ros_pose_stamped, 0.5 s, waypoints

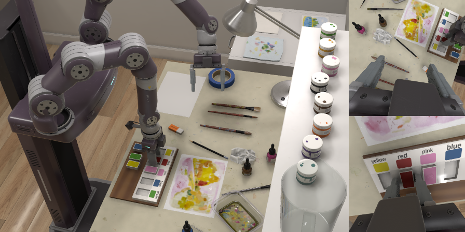R 321 -32 43, -1 0 -100, 2 -100 0, 36. L 474 172 235, 13 -51 -85, -97 -23 -1, 94. Base. Camera 853 -1153 1484, -26 66 -71, 95 30 -7
right_pose: {position: {x: 0.3206, y: -0.0320, z: 0.0428}, orientation: {x: -1.000, y: -0.010, z: 0.004, w: 0.001}}
right_gripper: {position: 0.0361}
left_pose: {position: {x: 0.4738, y: 0.1718, z: 0.2352}, orientation: {x: 0.754, y: -0.596, z: 0.219, w: 0.168}}
left_gripper: {position: 0.0940}
base: {forward: 0.0000, left: 0.0000, turn_left: 0.000}

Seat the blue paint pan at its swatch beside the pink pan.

right_pose: {position: {x: 0.2538, y: 0.0060, z: 0.0519}, orientation: {x: -1.000, y: -0.014, z: -0.001, w: 0.000}}
right_gripper: {position: 0.0391}
left_pose: {position: {x: 0.4734, y: 0.1720, z: 0.2354}, orientation: {x: 0.754, y: -0.596, z: 0.219, w: 0.168}}
base: {forward: -0.0002, left: 0.0000, turn_left: 0.000}
